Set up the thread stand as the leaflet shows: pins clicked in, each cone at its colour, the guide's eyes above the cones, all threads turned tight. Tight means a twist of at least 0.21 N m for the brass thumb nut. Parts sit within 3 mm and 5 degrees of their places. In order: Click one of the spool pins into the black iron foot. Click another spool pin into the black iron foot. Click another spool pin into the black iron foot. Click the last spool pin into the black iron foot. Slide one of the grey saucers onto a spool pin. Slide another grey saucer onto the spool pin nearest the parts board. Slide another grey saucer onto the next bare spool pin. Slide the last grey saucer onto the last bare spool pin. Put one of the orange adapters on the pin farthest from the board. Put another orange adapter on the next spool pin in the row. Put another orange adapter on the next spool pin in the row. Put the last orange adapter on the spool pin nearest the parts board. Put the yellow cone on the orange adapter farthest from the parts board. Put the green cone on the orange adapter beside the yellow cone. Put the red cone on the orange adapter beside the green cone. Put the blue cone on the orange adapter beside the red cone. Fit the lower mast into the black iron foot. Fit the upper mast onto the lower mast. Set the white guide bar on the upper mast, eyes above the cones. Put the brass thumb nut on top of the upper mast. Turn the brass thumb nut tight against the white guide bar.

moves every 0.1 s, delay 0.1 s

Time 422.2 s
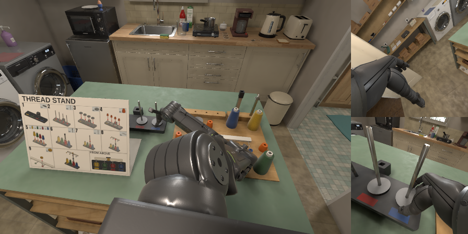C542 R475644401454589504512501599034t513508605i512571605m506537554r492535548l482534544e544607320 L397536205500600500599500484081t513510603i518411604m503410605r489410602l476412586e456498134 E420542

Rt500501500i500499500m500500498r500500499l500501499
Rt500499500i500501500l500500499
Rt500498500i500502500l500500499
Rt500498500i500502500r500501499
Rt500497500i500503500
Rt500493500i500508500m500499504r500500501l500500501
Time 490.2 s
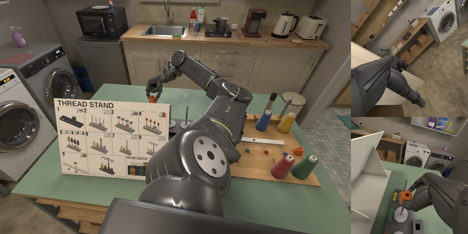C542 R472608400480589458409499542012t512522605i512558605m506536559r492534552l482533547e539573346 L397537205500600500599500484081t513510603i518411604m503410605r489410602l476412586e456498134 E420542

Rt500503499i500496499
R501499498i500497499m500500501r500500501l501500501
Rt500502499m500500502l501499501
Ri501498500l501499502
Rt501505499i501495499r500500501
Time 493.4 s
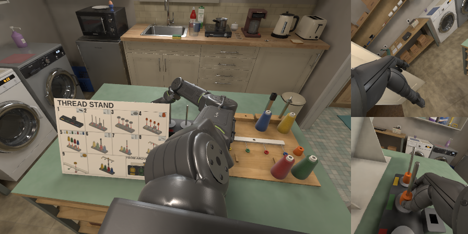C542 R471638401480589458409499542014t513521604i513559605m506537555r491535549l482534545e532583346 L397536205500600500599500484081t513510603i518411604m503410605r489410602l476412586e456498134 E420542

Rt500497500i500503500
Rt500493500i500505500m500500503r500500502l501500501
Rt500494500m500500505r500499504l501499502
Rm499500505l501499504
Rm499500504r500499504
R501498499m500500503r500500502
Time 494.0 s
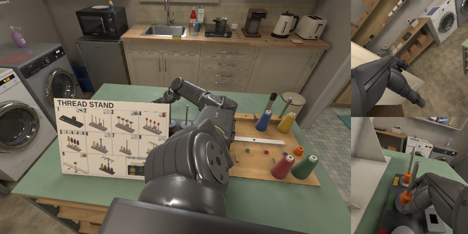C542 R471638401480588458409499542023t512514604i513565605m506537559r492534552l482533547e532583346 L397536204500600500599500484081t513510603i518411604m503410605r489410602l476412586e456498134 E420542

R501496499m500500502r500500502l500500501
R502493501l500500501
R503488504l500500501
R508483510
R514478516500501500500
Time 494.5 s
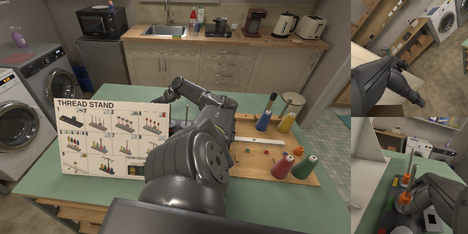C542 R472636402480589458409499542024t512514604i513565605m505537562r492534555l482532549e532582347 L397536204500600500599500484081t513510603i518411604m503410605r489410602l476412586e456498134 E420542

R524477519500504499500
R535480517500507499500
R547486510500511498500e523492493
R558492502500515498500e538496482
R565496496501518497500e546502473
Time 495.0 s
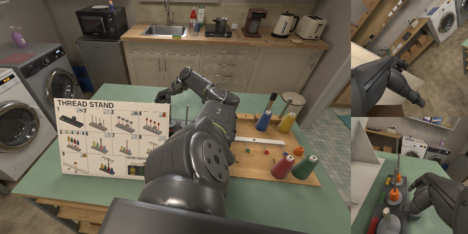C542 R482628409478589459412500548024t512514604i513565605m505537562r492534555l482533550e534578347 L397536204500600500599500484081t513510603i518411604m503410605r489410602l476412586e456498133 E420542

R568497494501519497500e544508467
R569498493501520497500e539512466
R569499493501520498500e533513466
R569500492500520498500e530509465
R568500489500520497500e527510466
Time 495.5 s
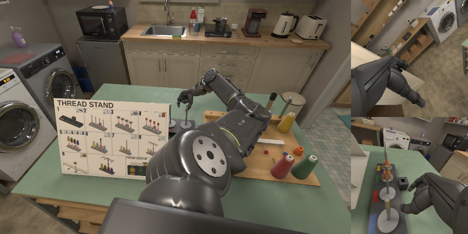C542 R510627408471590468429502570024t512514604i513565605m505537562r492534555l482533550e551581335 L397536204500600500599500484081t513510603i518411604m503410605r489410602l476412586e456498134 E420542

R567500486500520497500e526507465
R566499482501520497500e523511463
R565499480501520497500e521510462
R565499478501520497500
R565500477500520497500
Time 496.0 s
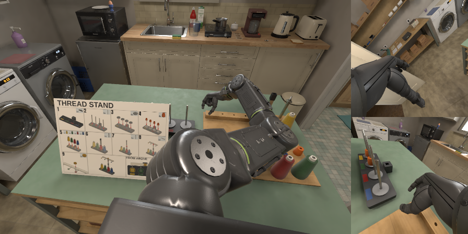C542 R538627403466591478452504588024t512514604i513565605m505537562r492534555l482533550e562585320 L397536205500600500599500484081t513510603i518411604m503410605r489410602l476412586e456498134 E420542

R564499477500520497500e513506467
R564500476500519497500e510506470
R563500476501519497500
R564500476501520497500
R563500476501520497500e506502478
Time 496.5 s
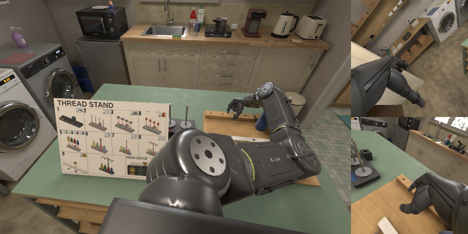C542 R565627395465593489480504598024t512514604i513565605m505537562r492534555l482533550e569587306 L397536205500600500599500484081t513510603i518411604m503410605r489410602l476412586e456498134 E420542

R563501475500520497500e504503480
R561504473500520497500
R559507470500520497500e502505480
R557509467501520497500e499509481
R556512465501520497500e496513484
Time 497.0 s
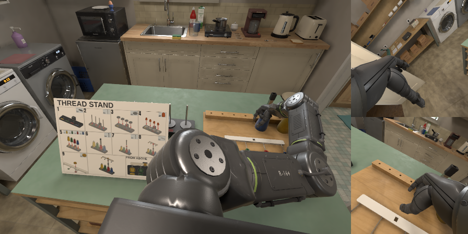C542 R592628385466594500509504599024t512514604i513565605m505537562r492534555l482533550e571588297 L397536205500600500599500484081t513510603i518411604m503410605r489410602l476412586e456498134 E420542

R555514463500520497500e495513487
R554514463500520497500e496511490
R554514463500520497500e498505492
R551514465500519497500
R547513468500517497500
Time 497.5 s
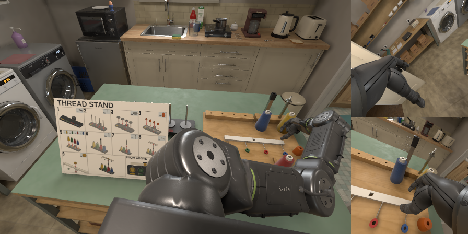C542 R616634371471595510538502593024t512514604i513565605m505537562r492534555l482533550e570592292 L397536205500600500599500484081t513510603i518411604m503410605r489410602l476412586e456498134 E420542

R538510474500514497500
R527507481500510498500
R516504489500506498500
R507502495
hold
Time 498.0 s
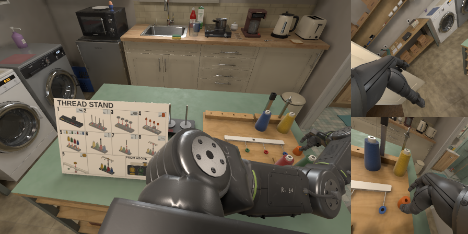C542 R632638361476596515555501584024t512514604i513565605m505537562r492534555l482533550e571590291 L397536205500600500599500484081t513510603i518411604m503410605r489410602l476412586e455498134 E420542

hold
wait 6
R499499501
hold
R498500501
hold
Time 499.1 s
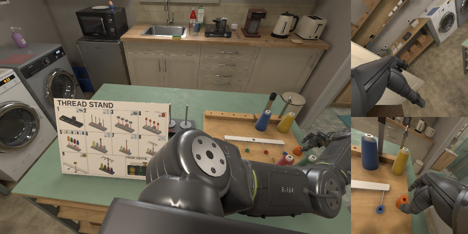C542 R633638361477596515555500583024t512514604i513565605m505537562r492534555l482533550e571590291 L397536205500600500599500484081t513510603i518411604m503410605r489410602l476412586e456498134 E420542

R499500500
hold
hold
R499501500t500501500i500499500
R499504500
R499508500
